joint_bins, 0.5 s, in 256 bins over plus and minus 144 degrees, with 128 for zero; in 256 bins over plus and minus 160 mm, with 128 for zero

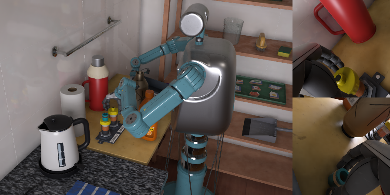R joints 65 52 -87 83 115 -58 -88, 426 -248 823, 0 0 -100, -19 98 0, 44, tips 15 17 125, 21 76 125, 4 76 126. L joints 50 33 -63 116 28 -78 52, 460 78 914, -2 -5 -100, -95 31 0, 63, tips 15 -8 125, 21 -86 126, 4 -86 125. Torso joints 341. Base. Camera -45 1546 1849, 19 -86 -48, -97 -25 5

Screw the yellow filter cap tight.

128 128 128 128 128 128 128 116 128 128 128 128 128 128 128 128 128 128 128 128 128 128 128 128 140 128 124 128 128 133 128 128 134 128 128 128 128 128
